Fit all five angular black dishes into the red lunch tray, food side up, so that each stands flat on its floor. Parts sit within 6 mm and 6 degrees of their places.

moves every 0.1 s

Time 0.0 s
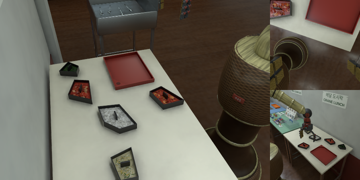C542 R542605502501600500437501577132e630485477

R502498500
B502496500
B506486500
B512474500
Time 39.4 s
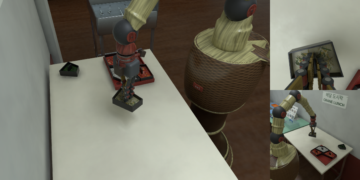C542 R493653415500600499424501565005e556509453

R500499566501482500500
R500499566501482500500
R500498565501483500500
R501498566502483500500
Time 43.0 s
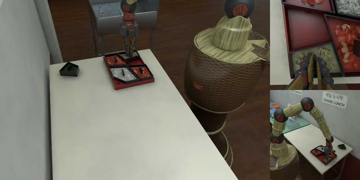C542 R491673523500600500406500467005e546515509

hold
hold
R502500500500500500523
hold
hold
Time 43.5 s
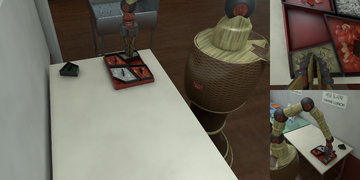C542 R491673523500600500406500467005e545515509

hold
hold
hold
hold
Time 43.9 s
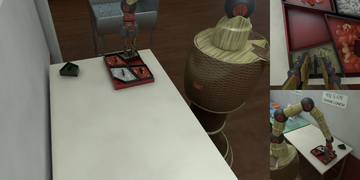C542 R491674523500600500406500467028e545516509

hold
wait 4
R502498499
R502498498
hold
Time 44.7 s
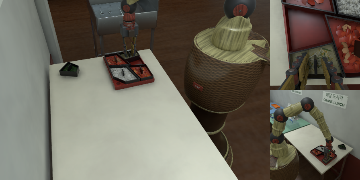C542 R491674522500600500406500467029e545515509

hold
hold
R502493500
R502486500
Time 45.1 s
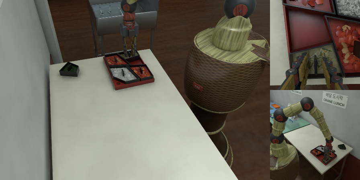C542 R491672522500600500406500467029e546515508

R501478500
R500472499
R493470497500502500500
R484472493500504500500
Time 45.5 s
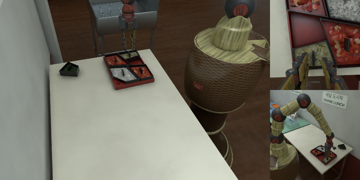C542 R489661521499600500405499469029e551509507

R471478488500506500500
R460485484500509500500
R451492481500511500500
R445496479499512500500
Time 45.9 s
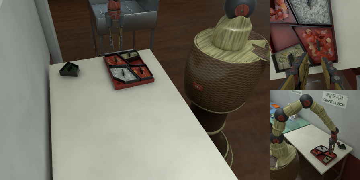C542 R470656514500600501402500483029e545511502

R444498478499513500500
R444498478500513501500
R444498478500513502500
R443497478500513502500
